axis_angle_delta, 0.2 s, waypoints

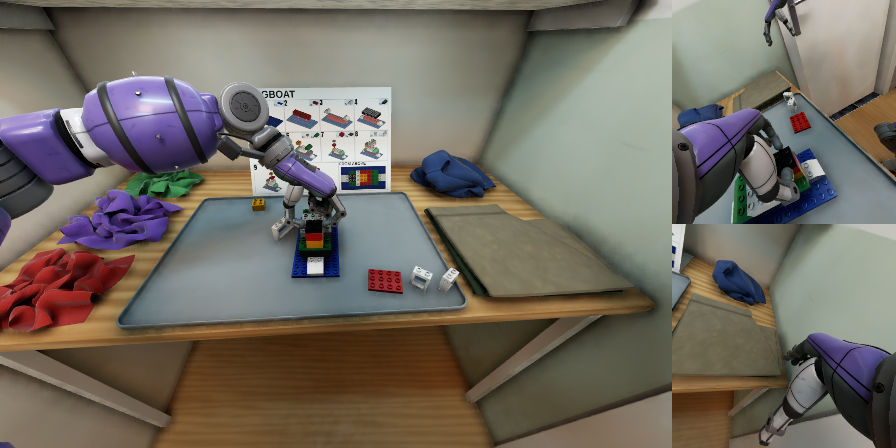R 514 -335 165, 0 0 -100, 99 -14 0, 96, tips 15 -12 123, 21 106 124, 4 106 125, -13 107 122. L 494 182 92, -18 -5 -98, -36 93 2, 19, tips 18 -23 107, 17 -68 106, 6 -45 63, -10 -43 56. Base. Head 21 39. Camera 204 30 370, 72 27 -63, 35 -94 0

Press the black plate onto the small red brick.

right position: 0.0 0.0 0.0
left position: 0.1 -1.2 2.0; rotation: 0.07 -0.18 -0.98 2.5; gripper: 2.4; thumb: -0.1 0.4 0.0; index: -0.1 -0.6 0.1; middle: 0.0 0.1 0.4; ring: 0.0 0.1 0.4
base: 0.0 0.0 0.0
